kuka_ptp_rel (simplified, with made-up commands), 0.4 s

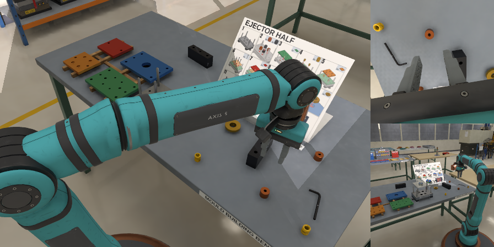R joints 8 -15 107 0 88 -36, 495 -65 176, 0 0 -100, -46 89 0, 36. Base. Camera 25 -404 793, 38 62 -69, 86 -51 1

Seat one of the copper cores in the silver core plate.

PTP_REL {A1 0.38, A2 0.28, A3 4.76, A4 -0.02, A5 -4.95, A6 -8.76}
GRIP(43.0)
